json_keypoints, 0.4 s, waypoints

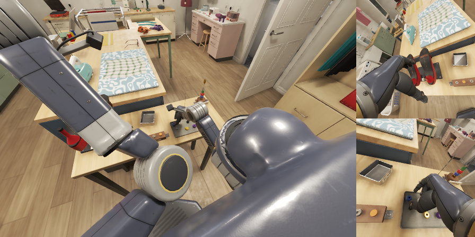R 446 -322 55, 21 27 -94, 79 -61 0, 16, tips 15 25 124, 15 69 126, 7 44 74, -10 40 66, -22 39 60. L 494 -13 344, 0 0 -100, -100 0 0, 96, tips 15 12 123, 21 -106 124, 4 -106 125, -13 -107 122, -28 -104 102. Camera 93 -51 598, 50 -41 -76, -63 -77 0
{"right": {"points": [420.6, -355.0, 167.5, 431.8, -311.3, 54.8, 460.4, -333.6, 54.9], "thumb": [15.1, 25.1, 124.4], "index": [15.3, 68.9, 125.6], "middle": [6.5, 43.7, 74.2], "ring": [-10.0, 40.2, 66.1], "little": [-21.6, 38.9, 59.7]}, "left": {"points": [494.7, -13.0, 464.0, 436.5, -12.7, 344.2, 552.5, -12.7, 343.9], "thumb": [15.1, 12.0, 123.1], "index": [21.1, -105.7, 124.2], "middle": [4.0, -106.2, 125.3], "ring": [-12.5, -106.9, 121.5], "little": [-28.1, -104.4, 102.2]}}

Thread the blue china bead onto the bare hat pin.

{"right": {"points": [426.5, -347.1, 134.6, 437.6, -303.3, 21.9, 466.2, -325.6, 21.9], "thumb": [15.1, 25.0, 124.4], "index": [15.2, 69.1, 125.6], "middle": [6.5, 43.6, 73.8], "ring": [-10.4, 39.9, 66.3], "little": [-21.3, 38.8, 59.1]}, "left": {"points": [494.6, -12.8, 464.0, 436.5, -12.7, 344.0, 552.5, -12.6, 343.9]}}
